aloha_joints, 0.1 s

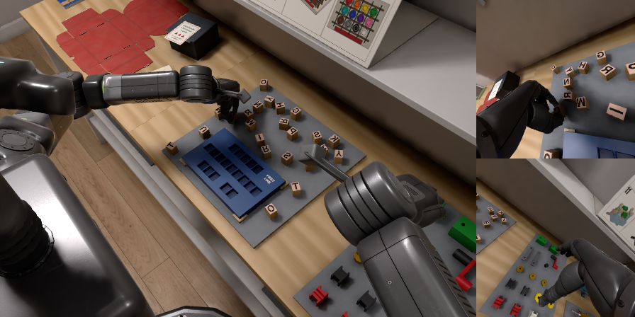R joints 132 59 -111 128 -103 74 -109, 434 -210 1031, 0 0 -100, 100 0 0, 96, tips 15 -12 123, 21 106 124, 4 106 125, -13 107 122, -28 104 102. L joints 52 54 -56 109 31 -85 75, 513 311 819, 0 0 -100, -88 -48 0, 8, tips 15 -31 124, 16 -64 125, 6 -44 72, -10 -40 64, -21 -40 58. Torso joints 249. Base. Camera 115 -338 1612, 32 52 -79, 77 -63 -11
[0.904, 0.945, -0.972, 1.899, 0.543, -1.488, 1.308, 0.08, 0.015, -0.031, 0.124, 0.016, -0.064, 0.125, 0.006, -0.044, 0.072, -0.010, -0.040, 0.064, -0.021, -0.040, 0.058, 2.295, 1.021, -1.938, 2.234, -1.802, 1.285, -1.896, 1.00, 0.015, -0.012, 0.123, 0.021, 0.106, 0.124, 0.004, 0.106, 0.125, -0.013, 0.107, 0.122, -0.028, 0.104, 0.102, 0.249, 0.000, 0.000, 0.000]

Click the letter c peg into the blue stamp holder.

[0.928, 0.949, -0.957, 1.915, 0.568, -1.521, 1.295, 0.00, 0.016, -0.039, 0.121, 0.016, -0.058, 0.123, 0.006, -0.044, 0.069, -0.010, -0.040, 0.061, -0.021, -0.040, 0.056, 2.295, 1.021, -1.938, 2.234, -1.802, 1.285, -1.896, 1.00, 0.015, -0.012, 0.123, 0.021, 0.106, 0.124, 0.004, 0.106, 0.125, -0.013, 0.107, 0.122, -0.028, 0.104, 0.102, 0.249, 0.000, 0.000, 0.000]
